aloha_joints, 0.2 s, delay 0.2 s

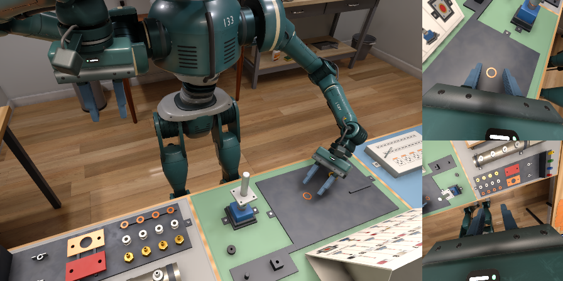R joints 139 53 -112 100 -61 106 48, 402 -286 1268, -1 -5 -100, -7 -100 5, 36. L joints 11 52 -27 93 -86 58 -69, 438 250 855, 23 -67 -71, -95 -30 -2, 46. Torso joints 473. Base. Camera 812 -243 1539, -69 25 -68, 34 94 0
[0.198, 0.909, -0.469, 1.616, -1.507, 1.016, -1.212, 0.42, 2.430, 0.931, -1.955, 1.745, -1.062, 1.848, 0.845, 0.32, 0.473, 0.000, 0.000, 0.000]

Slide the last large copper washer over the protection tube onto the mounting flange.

[0.198, 0.906, -0.470, 1.610, -1.507, 1.016, -1.214, 0.42, 2.431, 0.931, -1.955, 1.745, -1.062, 1.848, 0.845, 0.32, 0.473, 0.000, 0.000, 0.000]
